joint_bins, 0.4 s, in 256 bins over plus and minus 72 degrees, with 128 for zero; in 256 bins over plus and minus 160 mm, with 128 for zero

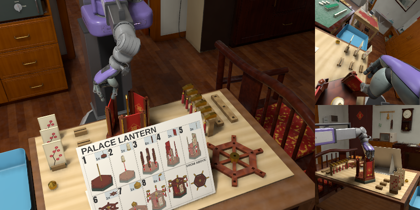R joints 8 92 164 -31 -97 99, 676 -187 1019, 5 8 -100, -34 -94 -9, 23, tips 15 29 122, 23 67 123, 5 66 122, -8 31 78, -18 32 70. Torso joints 703. Base. Camera 1677 -376 1803, -72 28 -64, 37 93 -1

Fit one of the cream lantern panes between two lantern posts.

142 128 87 134 164 67 63 128 128 128 129 128 128 128 128 128 128 128 128 128 128 128 128 128 128 128
